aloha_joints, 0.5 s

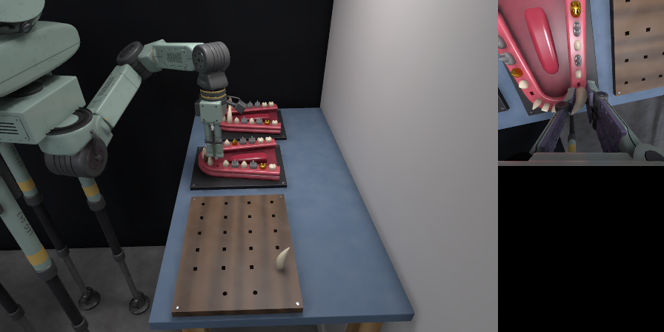R joints -87 109 65 119 56 97 -39, 566 112 87, 0 -10 -99, 0 -99 10, 17. Torso joints 571. Camera 770 -622 584, -12 80 -59, 99 14 -1
[-1.521, 1.907, 1.132, 2.073, 0.977, 1.699, -0.688, 0.14, 0.571]

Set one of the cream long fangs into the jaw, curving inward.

[-1.528, 1.874, 1.182, 2.118, 1.026, 1.659, -0.693, 0.01, 0.571]
